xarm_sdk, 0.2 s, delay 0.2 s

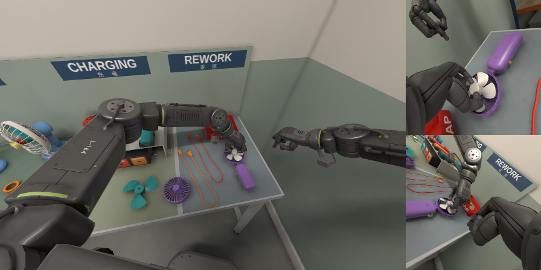R 524 -188 116, 18 27 -95, 51 79 32, 0, tips 18 37 68, 15 40 104, 5 36 62, -8 33 56, -19 33 50. L 536 -50 32, 0 0 -100, -4 100 0, 11, tips 14 -22 91, 15 -54 92, 5 -38 53, -8 -35 47, -18 -35 43. Base. Camera 134 14 529, 69 13 -71, 19 -98 0
right.set_servo_cartesian([523.7, -188.3, 115.6, 161.0, -0.1, 147.0])
right.set_gripper_position(0)
right.move_thumb(17.8, 37.0, 67.6)
right.move_index(14.5, 39.5, 104.4)
right.move_middle(5.1, 36.1, 62.1)
right.move_ring(-8.3, 33.4, 56.0)
right.move_little(-18.6, 32.5, 50.1)
left.set_servo_cartesian([535.7, -50.3, 31.5, 179.8, 0.0, -177.5])
left.set_gripper_position(121)
left.move_thumb(14.4, -22.1, 90.9)
left.move_index(15.0, -54.4, 92.2)
left.move_middle(5.4, -37.9, 52.9)
left.move_ring(-8.1, -35.2, 47.5)
left.move_little(-18.3, -35.0, 42.6)
base.move(0.0, 0.0, 0.0)

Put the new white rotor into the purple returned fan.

right.move_thumb(17.8, 36.7, 67.3)
right.move_index(14.2, 40.5, 105.1)
right.move_ring(-8.3, 33.4, 55.9)
right.move_little(-18.8, 32.5, 50.5)
left.set_servo_cartesian([535.4, -50.4, 22.7, 179.9, 0.1, -177.5])
left.set_gripper_position(0)
left.move_thumb(14.6, -31.8, 86.1)
left.move_index(16.6, -43.5, 87.2)
left.move_middle(5.4, -37.4, 53.6)
left.move_ring(-8.1, -34.9, 47.8)
left.move_little(-18.1, -35.1, 42.5)
base.move(-0.1, 0.0, 0.0)
